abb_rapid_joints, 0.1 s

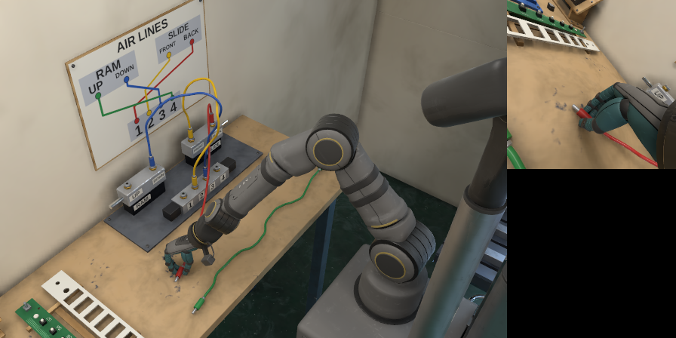R joints -1 35 23 111 -108 3 102, 498 211 863, -5 11 -99, 91 40 0, 11, tips 13 26 105, 18 50 106, 3 50 105. Torso joints 557. Base. Camera -116 695 1900, 46 -57 -68, -78 -62 0
MoveAbsJ [-0.6,35.2,23.1,111.3,-108.5,2.7,101.6], vmax, fine, tool0;
g_MoveTo 11.2;
Set_thumb [13.0,26.2,105.1];
Set_index [17.8,50.1,105.7];
Set_middle [3.3,50.0,105.0];
Set_torso [557.3];
Set_base [0.0,0.0,0.0];

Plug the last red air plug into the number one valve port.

MoveAbsJ [-0.6,35.4,23.0,111.3,-108.4,2.6,101.6], vmax, fine, tool0;
g_MoveTo 0.0;
Set_thumb [14.0,42.2,100.1];
Set_index [16.8,43.2,102.7];
Set_middle [3.3,46.0,104.0];
Set_base [0.0,-0.1,0.0];
